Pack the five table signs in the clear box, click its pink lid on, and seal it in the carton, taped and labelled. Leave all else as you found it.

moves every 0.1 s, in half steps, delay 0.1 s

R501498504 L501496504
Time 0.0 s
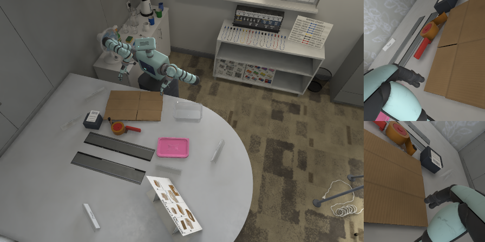C555 R365887645500600500439500421081t513490603i518589604m503590605e324845715 L458883598500600500561500579081t513510603i518411604m503410605e522890635

R501494504 L501492504
R501484504e505484505 L501484506e502488502
R501472506498500500500e509470509 L501474506498500500500e505474505
R501462508e512460511 L501464508e505462509
R501456508e512456511 L501456508e505454507
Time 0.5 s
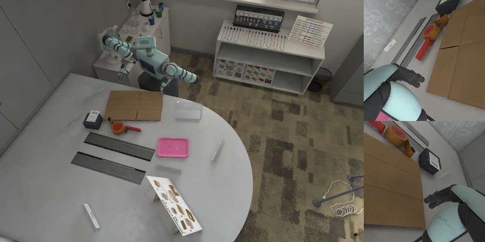C555 R365883645500600500439500421081t513490603i518589604m503590605e325841717 L458879599500600500561500579081t513510603i518411604m503410605e522887636

R501450504e514452510 L501448504e503446508
R498450502e513452508 L500448502e503446508
R498452502e511454509 L498450502e503448508
R498456502e511456507 L498454502e505452507
R498458502e509458505 L501458504e505456507
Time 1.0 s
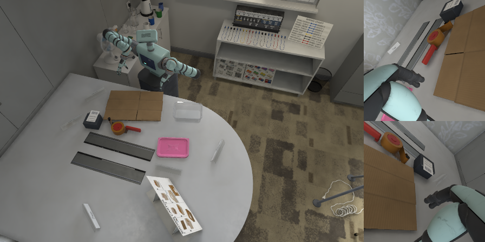C555 R365870645500600500439500421081t513490603i518589604m503590605e329828720 L458866599500600500561500579081t513510603i518411604m503410605e523872638

R500458502e509458505 L499458504e505454507
R501456504e509458505 L499456504e503452508
R499460504e506460503 L501458504e503456508
R496460503e506460503 L498458502e503456506
R498458502e506460503 L498456502e503454506
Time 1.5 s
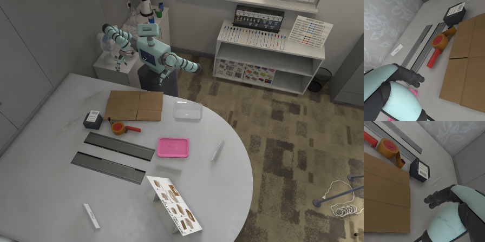C555 R365858645500600500439500421081t513490603i518589604m503590605e331816722 L458855599500600500561500579081t513510603i518411604m503410605e524859640

R498460502e506460501 L498460502e503458506
R498460502e506460501 L498460502e503458504
R501460504e506460501 L499458504e503458504
R501462504e506460501 L499460504e503460504
R498462502e506460501 L499460504e503460504
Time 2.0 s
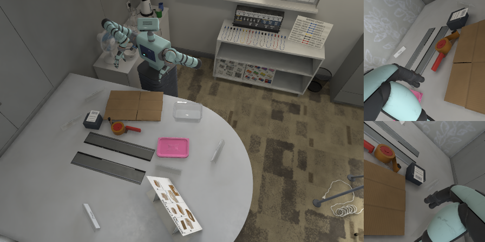C555 R365847645500600500439500421081t513490603i518589604m503590605e333802724 L458843599500600500561500579081t513510603i518411604m503410605e525844641

R498460502e504460499 L500460502e503460504
R499460504e504458499 L500458502e502458502
R499460504500500500500e504456499 L498458502e502458502
R498464502e502460498 L499464504500500500500e502464500
R498474502e502466498 L499474504e504474499
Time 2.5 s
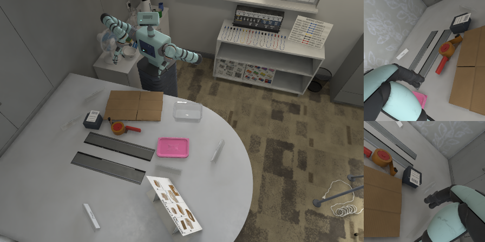C555 R365836645500600500439500421081t513490603i518589604m503590605e333791724 L458832599500600500561500579081t513510603i518411604m503410605e525832642

R499484504e502480500 L498484502
R499494504e502494500
hold
hold
hold
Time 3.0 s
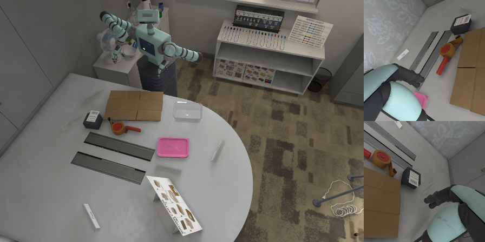C555 R365835645500600500439500420081t513490603i518589604m503590605e333788724 L457831598500600500561500579081t513510603i518411604m503410605e526830642

hold
hold
R505498503501500496500
R515506504502500488500
R527514502503498477500e495508495
R539518503504498467500e493510495
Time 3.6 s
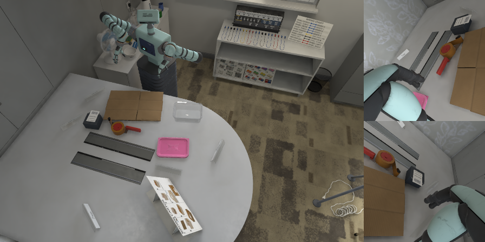C555 R368837645509600502440507420081t513490603i518589604m503590605e333789723 L458831598500600500561500579081t513510603i518411604m503410605e525830642

R551518505504500457500e486516490
R563518506507504447500e482522488
R573514506509506434500e480528485
R582502507512510424500e476534485
R586484507515516415500e474536485
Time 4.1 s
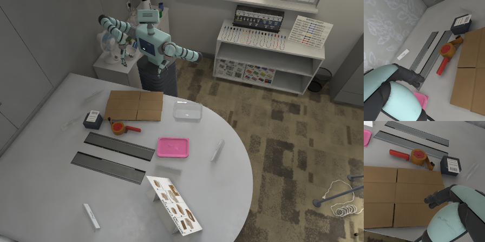C555 R386841645554584507448539424081t513490603i518589604m503590605e329794721 L458831598500600500561500579081t513510603i518411604m503410605e525830642

R585468501520522407500e474542483
R576448494524528398500e472548484
R558428482532536393500e470552484
R534410467539544386500e470554486
R501404447545552383500e472556486
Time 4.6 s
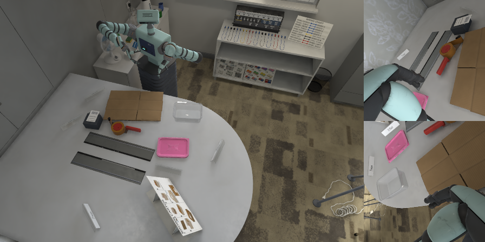C555 R408826641600506494492586449081t513490603i518589604m503590605e322805717 L458831598500600500561500579081t513510603i518411604m503410605e525830642

R461410425552558380500e474560485
R425424405560566377500e480554487
R389452394568572376500
R358488394570576377500
R332530406569580382500e488552487
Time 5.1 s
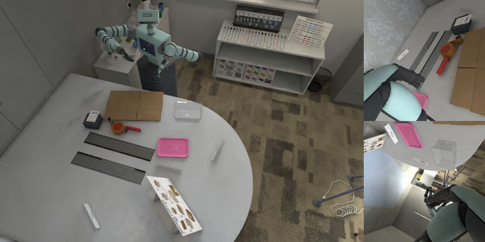C555 R382806611521444420575562476081t513490603i518589604m503590605e316821713 L457831598500600500561500579081t513510603i518411604m503410605e525830642

R310572425568582390500e485558492
R298608453567580400500e482564498
R294636486567574412500e479564507
R302656517564566423500e476572515
R322662542561554431500e475576524
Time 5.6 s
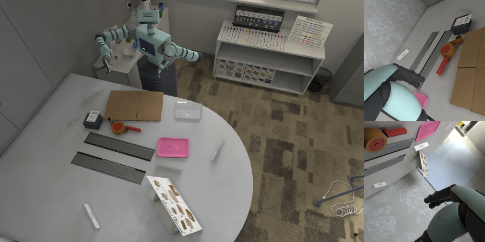C555 R331835599441514421581515442081t513490603i518589604m503590605e312834713 L458831598500600500561500579081t513510603i518411604m503410605e525830642

R347662561556542438500e478572529
R373654576549532443500e480568531
R400636582541524446500e483558535
R424618579534516451500e488552532
R443596572527512458500e493548525
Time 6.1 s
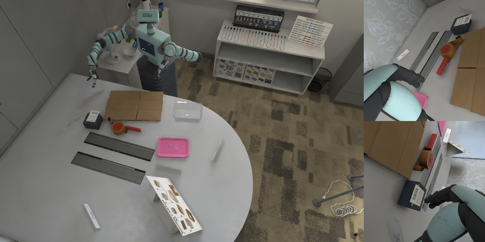C555 R295880618448576462564506424081t513490603i518589604m503590605e305853722 L457831598500600500561500579081t513510603i518411604m503410605e526831642

R460574562519508465500
R474556550515506474500 L501498504
R483538539509504481500
R491518523505502489500
R495506511
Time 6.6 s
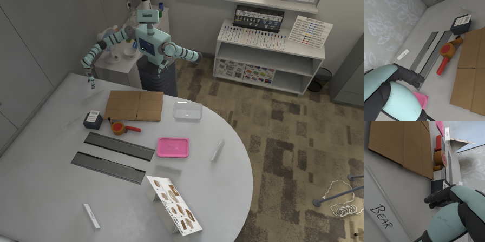C555 R287898633470592477560500420081t513490603i518589604m503590605e303863729 L457831599500600500561500579081t513510603i518411604m503410605e526831642

hold
R502496502500500500500
hold
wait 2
R499496504
R499494506
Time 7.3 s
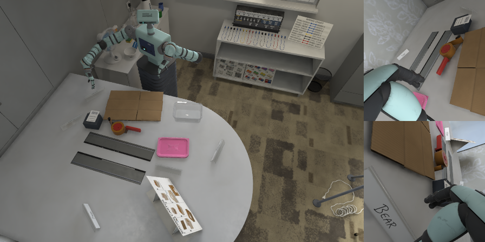C555 R287898633470593477560500420081t513490603i518589604m503590605e303863729 L457831598500600500561500579081t513510603i518411604m503410605e526831642

R501494506
hold
hold
R509520491500498498500t500501500i500499500m500499500
R517540479t500506501i500494501m500493500
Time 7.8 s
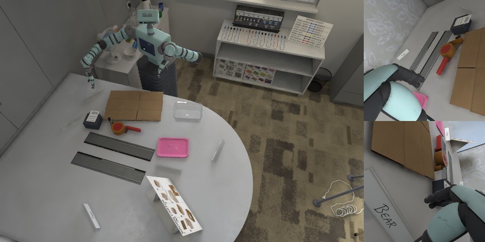C555 R287898633470593477561500420081t513490603i518589604m503590605e304864729 L457831599500600500561500579081t513510603i518411604m503410605e526831642

R517546477500498500500t500511501i500489501m500488500
R516548482t500508501i500493501m500488500
R513548488500498500500t500506500i500495500m500495500
R507546495t500505500i500496500m500496500
R504544499
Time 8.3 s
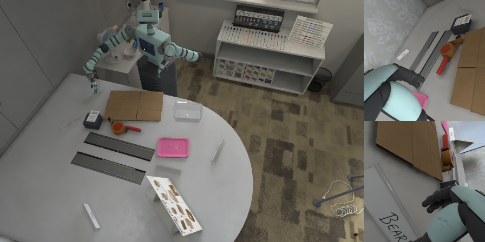C555 R291913627471593477562500422064t513501605i518578606m503577605e309871723 L457831598500600500561500579081t513510603i518411604m503410605e526831642

R503542504t500503500i500499500
R501526504t500510500i500495500m500496500
Rt500502500i500499500m500499500
Rt500498500
Ri500501500
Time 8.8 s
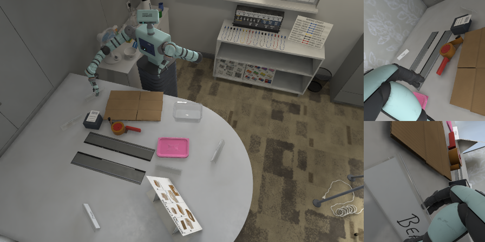C555 R292920627471593477562500422057t513505605i518575606m504574605e310874723 L457831598500600500561500579081t513510603i518411604m503410605e526831642

Rm500501500
R499502504t500499500
R499506504
R500508502
R500508502498500500500
R501508504
